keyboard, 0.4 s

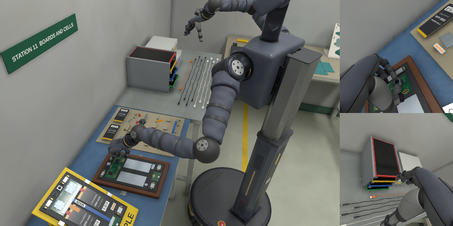R 156 529 1401, 0 100 0, -67 0 74, 96, tips 15 -12 123, 21 106 124, 4 106 125, -13 107 122, -28 104 102. L -198 912 835, -2 100 1, 97 3 -23, 4, tips 18 -33 106, 18 -59 108, 7 -45 63, -10 -42 56, -22 -41 51. Base. Camera 957, 3 61 79, 100 -5 0

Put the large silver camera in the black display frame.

L> a43 f17 s22 e1 x4
